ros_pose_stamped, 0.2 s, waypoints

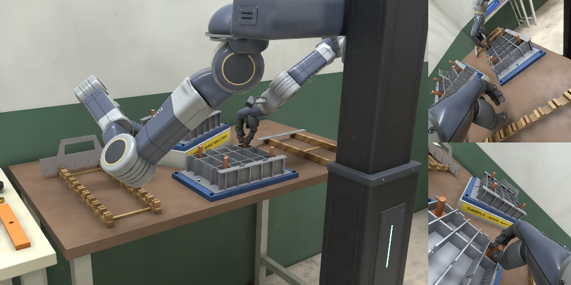R 420 -85 91, 15 -1 -99, 98 10 15, 5, tips 16 36 124, 24 55 126, 6 56 125, -10 41 59, -20 37 57. L 458 269 77, 0 0 -100, 0 100 0, 19, tips 15 -30 124, 24 -64 125, 6 -64 125, -10 -41 66, -21 -39 59. Base. Camera -650 765 505, 79 -54 -30, -56 -83 0
right_pose: {position: {x: 0.4196, y: -0.0846, z: 0.0908}, orientation: {x: 0.670, y: 0.739, z: 0.047, w: 0.059}}
right_gripper: {position: 0.0046}
right_thumb: {thumb_x: 0.0157, thumb_y: 0.0359, thumb_z: 0.1237}
right_index: {index_x: 0.0237, index_y: 0.0553, index_z: 0.1258}
right_middle: {middle_x: 0.0058, middle_y: 0.0558, middle_z: 0.1248}
right_ring: {ring_x: -0.0096, ring_y: 0.0407, ring_z: 0.0587}
right_little: {little_x: -0.0197, little_y: 0.0374, little_z: 0.0575}
left_pose: {position: {x: 0.4585, y: 0.2692, z: 0.0770}, orientation: {x: -0.002, y: 1.000, z: -0.001, w: 0.002}}
left_gripper: {position: 0.0187}
left_thumb: {thumb_x: 0.0147, thumb_y: -0.0301, thumb_z: 0.1240}
left_index: {index_x: 0.0235, index_y: -0.0640, index_z: 0.1250}
left_middle: {middle_x: 0.0062, middle_y: -0.0636, middle_z: 0.1252}
left_ring: {ring_x: -0.0099, ring_y: -0.0406, ring_z: 0.0659}
left_little: {little_x: -0.0213, little_y: -0.0391, little_z: 0.0594}
base: {forward: 0.0000, left: 0.0000, turn_left: 0.000}

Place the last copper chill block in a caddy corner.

right_pose: {position: {x: 0.4196, y: -0.0840, z: 0.0894}, orientation: {x: 0.669, y: 0.739, z: 0.047, w: 0.059}}
right_gripper: {position: 0.0000}
right_thumb: {thumb_x: 0.0157, thumb_y: 0.0369, thumb_z: 0.1237}
right_index: {index_x: 0.0237, index_y: 0.0543, index_z: 0.1258}
right_middle: {middle_x: 0.0058, middle_y: 0.0549, middle_z: 0.1248}
right_ring: {ring_x: -0.0099, ring_y: 0.0407, ring_z: 0.0587}
right_little: {little_x: -0.0190, little_y: 0.0375, little_z: 0.0579}
left_pose: {position: {x: 0.4584, y: 0.2692, z: 0.0771}, orientation: {x: -0.002, y: 1.000, z: -0.001, w: 0.002}}
left_gripper: {position: 0.0189}
left_thumb: {thumb_x: 0.0148, thumb_y: -0.0310, thumb_z: 0.1235}
left_index: {index_x: 0.0241, index_y: -0.0640, index_z: 0.1250}
left_middle: {middle_x: 0.0064, middle_y: -0.0639, middle_z: 0.1246}
left_ring: {ring_x: -0.0099, ring_y: -0.0406, ring_z: 0.0656}
left_little: {little_x: -0.0211, little_y: -0.0392, little_z: 0.0593}
base: {forward: 0.0001, left: 0.0000, turn_left: 0.000}
